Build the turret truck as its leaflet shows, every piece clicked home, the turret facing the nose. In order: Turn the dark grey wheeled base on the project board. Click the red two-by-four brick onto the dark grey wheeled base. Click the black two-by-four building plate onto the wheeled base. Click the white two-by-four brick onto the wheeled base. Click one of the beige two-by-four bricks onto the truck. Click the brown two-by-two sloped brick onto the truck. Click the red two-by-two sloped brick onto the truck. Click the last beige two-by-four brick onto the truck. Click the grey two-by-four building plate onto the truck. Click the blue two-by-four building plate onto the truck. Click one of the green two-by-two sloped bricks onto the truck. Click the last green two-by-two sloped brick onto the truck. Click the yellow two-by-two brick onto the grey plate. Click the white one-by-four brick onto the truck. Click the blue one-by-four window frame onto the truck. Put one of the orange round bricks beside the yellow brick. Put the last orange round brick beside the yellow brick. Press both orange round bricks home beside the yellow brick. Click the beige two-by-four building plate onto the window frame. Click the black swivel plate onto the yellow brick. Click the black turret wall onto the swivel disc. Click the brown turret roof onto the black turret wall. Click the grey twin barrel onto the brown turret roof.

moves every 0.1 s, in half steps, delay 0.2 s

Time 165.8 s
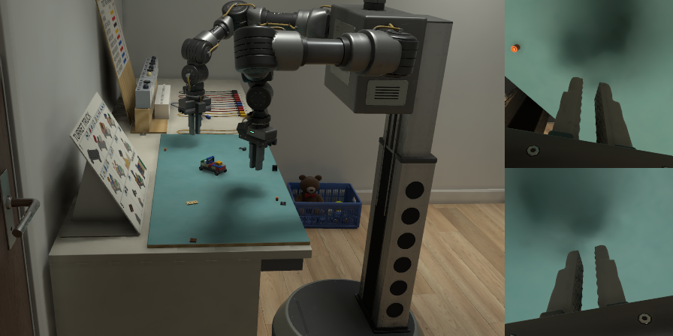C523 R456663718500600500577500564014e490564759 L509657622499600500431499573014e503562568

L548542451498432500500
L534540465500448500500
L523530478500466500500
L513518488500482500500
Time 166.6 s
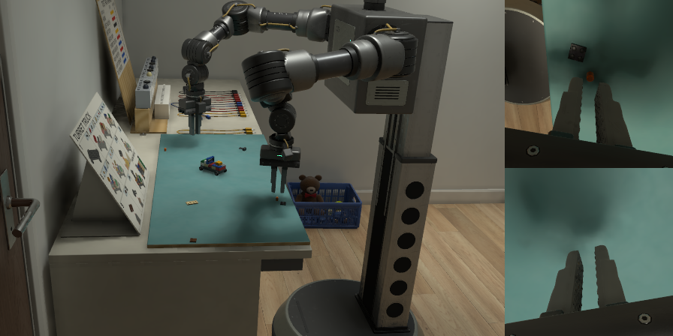C523 R456663718500600500577500564014e490565759 L525668606500600500400500509014e510574553

L500520500
L500526500e499514504
L498524500e502516502
L498518500e502514500
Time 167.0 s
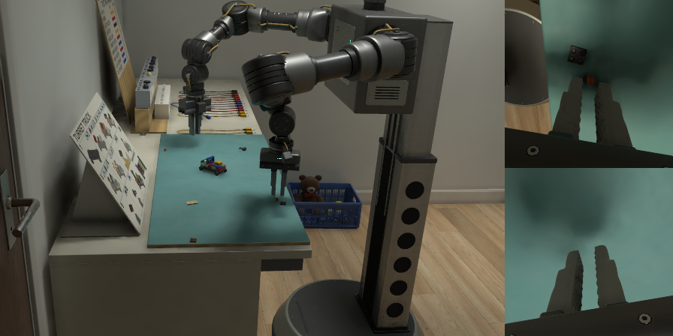C523 R456663718500600500577500564014e490565759 L525671606500600500400500509014e510576553

L500512500
hold
hold
L500500500500500500486
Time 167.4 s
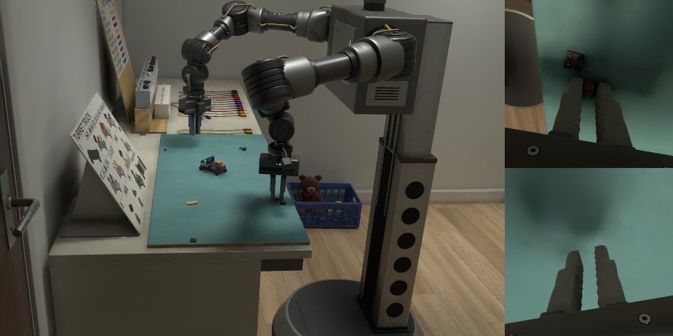C523 R456663718500600500577500564014e490565759 L524674606500600500400500509014e511578553

hold
hold
hold
hold
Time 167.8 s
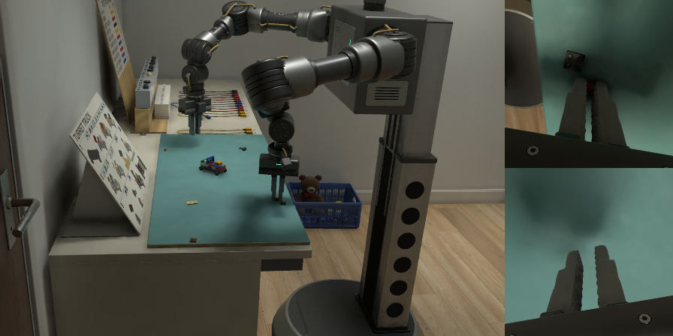C523 R456663718500600500577500564014e490565759 L524674606500600500400500509007e511579553

hold
L497490505500502500500
L491476512500508500500
L480456526500520500500
L468442542500532500500
L454440560500544500500
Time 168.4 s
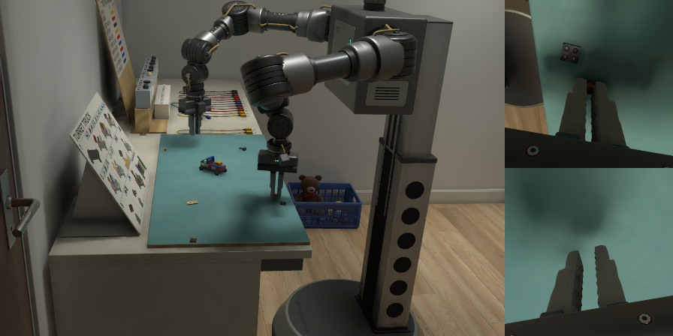C523 R456663718500600500577500564014e490565759 L524672607500600500401500512007e510577554

L443450572500554500500
L439470575500558500500
L438486577500560500500
L438496577500562500500e479486577
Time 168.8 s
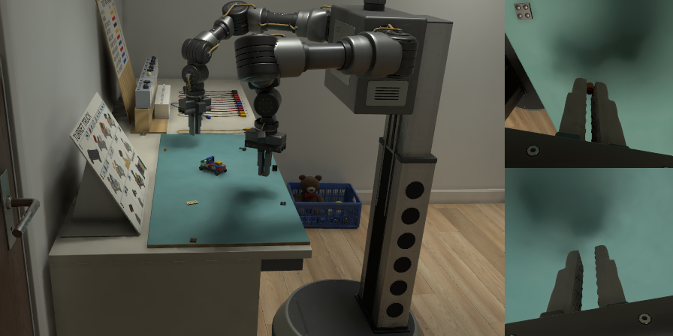C523 R456663718500600500577500564014e490565759 L515661619500600500409500541007e504566565

L438498577500562500500e482488580
L438498579502560502500e487490579
L440500577502560502500e490494576
L446504568502556502500e494496572
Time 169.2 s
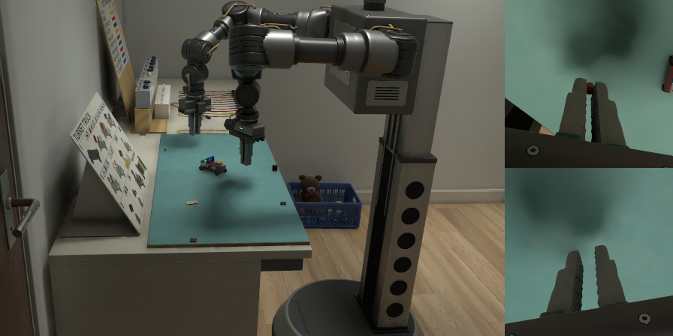C523 R456663718500600500577500564014e490565759 L500659637501600499440501580007e500563581

L453506557502550500500e497494563
L462516545500540500500e498506555
L472524533500530502500e499512543
L486526519502518502500
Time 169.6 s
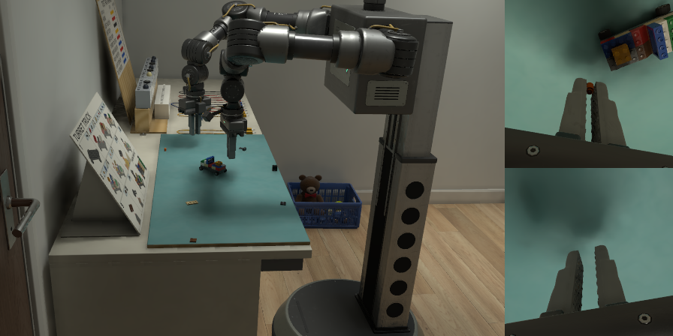C523 R456663718500600500577500564014e490565759 L489659651501600500475500597007e499562597

L492514510502508500500
L497508503500502500500
hold
hold
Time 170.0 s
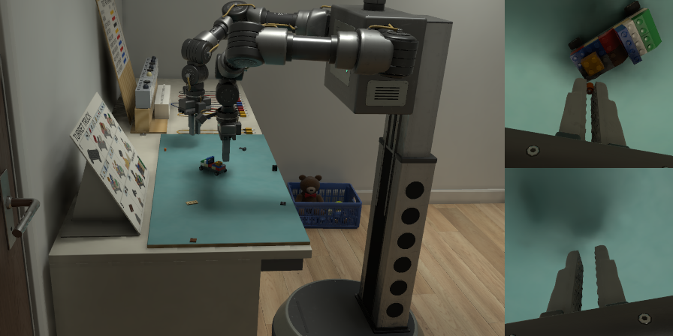C523 R456663718500600500577500564014e490565759 L486664655500600500487500599007e499564603

L502502500
L502506500
L502510500
L500510500
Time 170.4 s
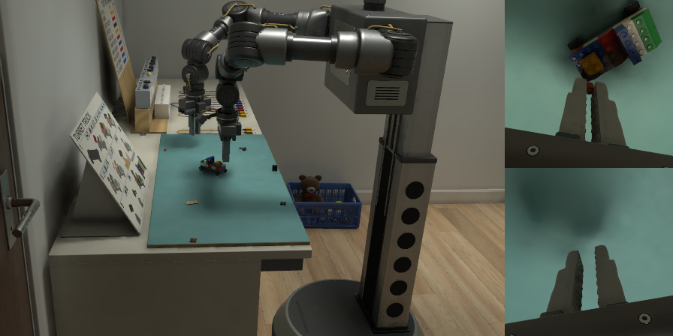C523 R456663718500600500577500564014e490565759 L486664655500600500487500599007e499565604

L500508500
L500506500
L497504495
L495504493
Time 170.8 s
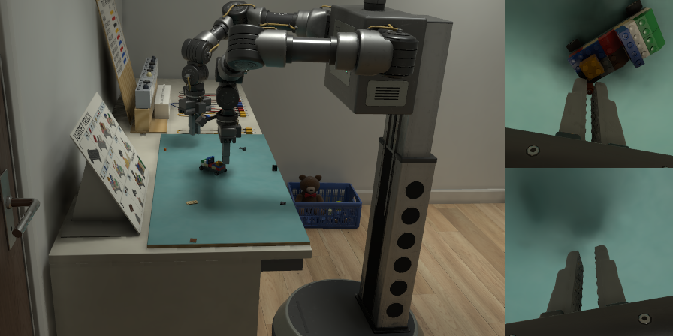C523 R456663718500600500577500564014e490565759 L486666655500600500487500599007e499566604

L497506495
hold
L500500498
L500496500
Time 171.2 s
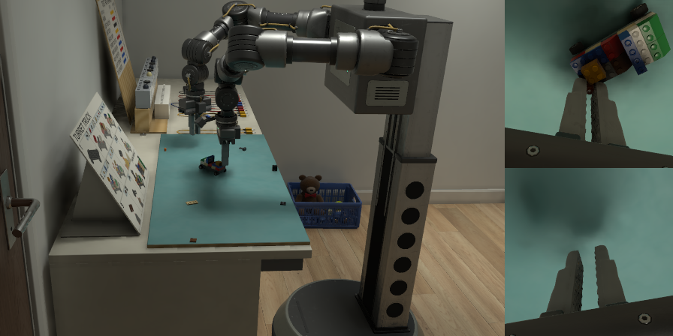C523 R457663718500600500577500564014e490565759 L485667654500600500487500599007e499567603

L500496500
hold
hold
hold
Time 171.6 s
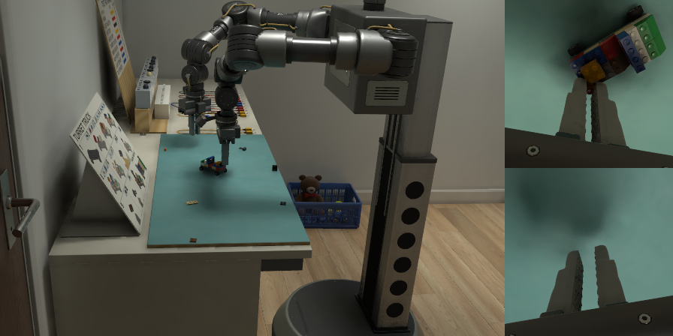C523 R456664718500600500577500564014e490565759 L485666654500600500487500599007e499566603

L503500503
L505502503
L502504498
L497504495
